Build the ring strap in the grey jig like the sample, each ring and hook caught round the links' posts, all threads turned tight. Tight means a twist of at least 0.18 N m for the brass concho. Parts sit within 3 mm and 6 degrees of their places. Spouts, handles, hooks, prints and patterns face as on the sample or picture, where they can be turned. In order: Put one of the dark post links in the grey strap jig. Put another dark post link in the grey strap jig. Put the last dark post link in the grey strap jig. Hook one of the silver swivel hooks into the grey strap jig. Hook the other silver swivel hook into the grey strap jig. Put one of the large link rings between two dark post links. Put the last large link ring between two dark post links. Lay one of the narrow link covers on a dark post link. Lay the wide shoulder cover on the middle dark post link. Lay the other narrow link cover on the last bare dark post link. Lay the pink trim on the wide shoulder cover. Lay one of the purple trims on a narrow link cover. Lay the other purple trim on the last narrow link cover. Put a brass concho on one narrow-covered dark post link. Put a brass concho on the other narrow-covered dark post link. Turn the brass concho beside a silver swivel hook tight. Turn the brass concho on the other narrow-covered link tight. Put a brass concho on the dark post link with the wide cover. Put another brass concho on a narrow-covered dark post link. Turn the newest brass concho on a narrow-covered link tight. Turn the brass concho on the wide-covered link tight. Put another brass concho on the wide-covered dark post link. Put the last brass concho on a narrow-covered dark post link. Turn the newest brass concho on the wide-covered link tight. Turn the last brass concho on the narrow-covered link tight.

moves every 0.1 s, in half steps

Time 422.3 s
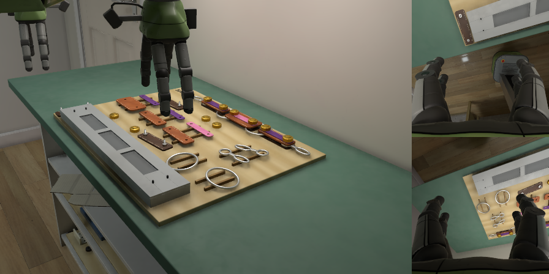C526 R483555407500600500467500594126t518426647i518574647m482574647r482426647e424508359 L396563491500600500533500406126t518574647i518426647m482426647r482574647e354528433

R498498497 L498498497
B502501501
B508503505
B517505510
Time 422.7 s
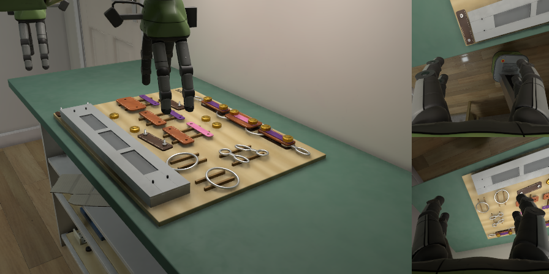C526 R484554409500600500466500594126t518426647i518574647m482574647r482426647e425508361 L396563493500600500534500406126t518574647i518426647m482426647r482574647e354528434

B525508515
B533511519
B540514523
B545516527
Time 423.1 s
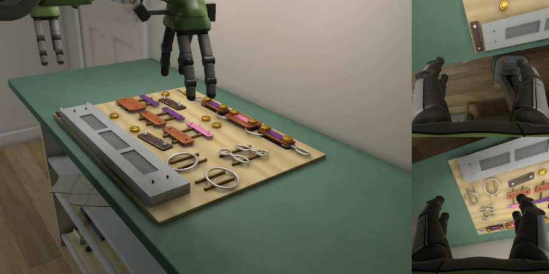C526 R493555427500600500461500592126t518426647i518574647m482574647r482426647e435508374 L401563506500600500539500408126t518574647i518426647m482426647r482574647e361528443

B549518530
B552519531
B554519532
L499498498 B554519532
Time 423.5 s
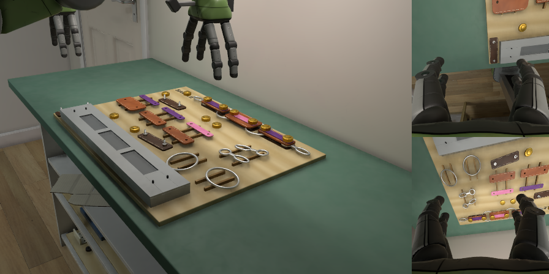C526 R503555457500600500453500588126t518426647i518574647m482574647r482426647e450508397 L404563526500600500547500412126t518574647i518426647m482426647r482574647e370528460

B553519532
B550518530
B547517528
B542515525
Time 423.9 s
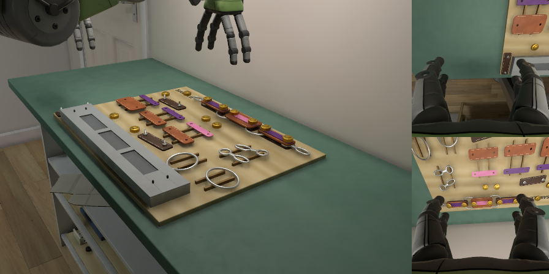C526 R510555482500600500446500584126t518426647i518574647m482574647r482426647e463508422 L406564544500600500554500416126t518574647i518426647m482426647r482574647e378528477

B536512522
B529509518
B521507513
B513505507
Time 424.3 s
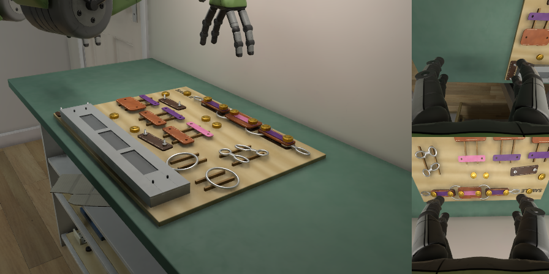C526 R514555501500600500441500581126t518426647i518574647m482574647r482426647e470508437 L406564556500600500559500419126t518574647i518426647m482426647r482574647e382528487

hold
hold
hold
hold
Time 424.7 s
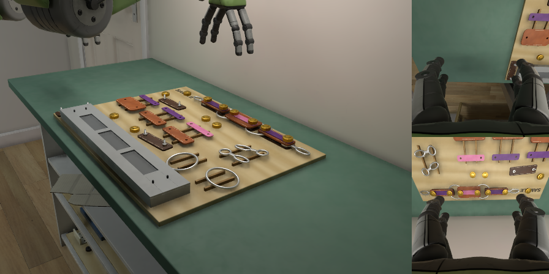C526 R513554501500600500441500581126t518426647i518574647m482574647r482426647e471508438 L406563556500600500559500419126t518574647i518426647m482426647r482574647e382528488

hold
hold
hold
hold
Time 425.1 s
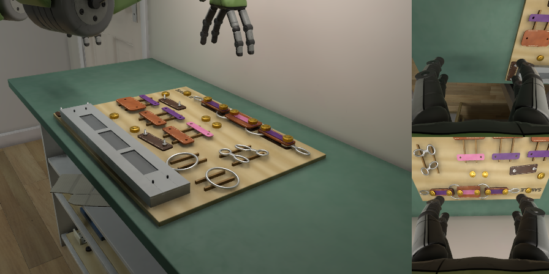C526 R514555501500600500441500581126t518426647i518574647m482574647r482426647e471508438 L406564557500600500559500419126t518574647i518426647m482426647r482574647e382528489

hold
hold
hold
R501500494 L502500496 B500501500
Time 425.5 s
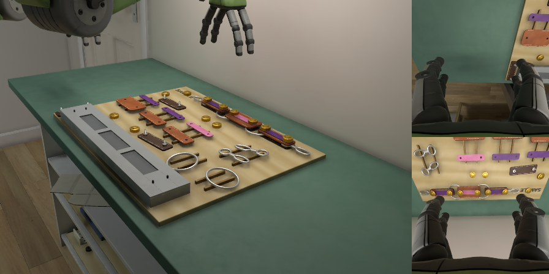C526 R513555501500600500441500581126t518426647i518574647m482574647r482426647e471508438 L406563557500600500559500419126t518574647i518426647m482426647r482574647e382528489

R503498493 L504500495 B500503500
R503498493 L503500493 B500504500
R501498494
hold
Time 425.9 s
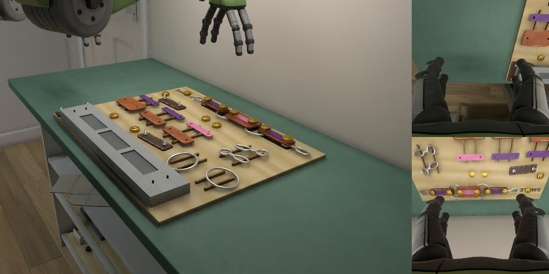C526 R513555501500600500441500581126t518426647i518574647m482574647r482426647e470508439 L406564557500600500559500419126t518574647i518426647m482426647r482574647e382529489

hold
hold
hold
L501498497
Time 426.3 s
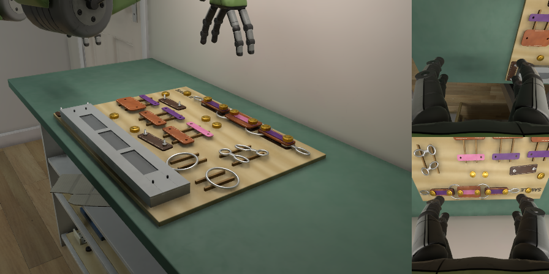C526 R514555501500600500441500581126t518426647i518574647m482574647r482426647e470508439 L406564557500600500559500419126t518574647i518426647m482426647r482574647e382529489

hold
hold
hold
hold
hold
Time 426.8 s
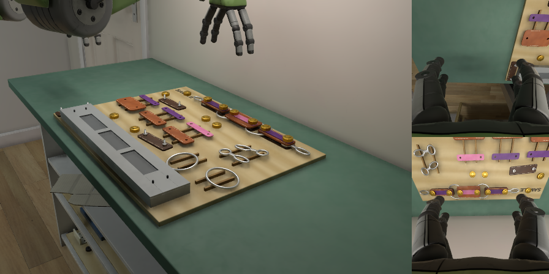C526 R514555501500600500441500581126t518426647i518574647m482574647r482426647e470508439 L406564557500600500559500419126t518574647i518426647m482426647r482574647e382529489

B500508500
B500520500
B500533500
B500538500
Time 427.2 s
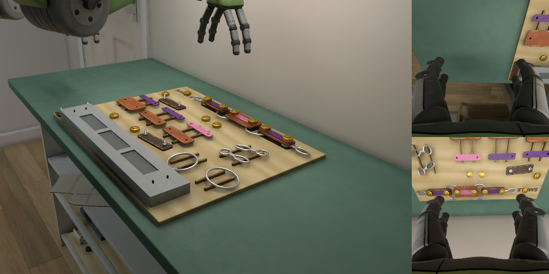C526 R512555503499600500441499581126t518426647i518574647m482574647r482426647e466508444 L405563559500600501559501419126t518574647i518426647m482426647r482574647e378529495

B500535500
B500522500
hold
hold
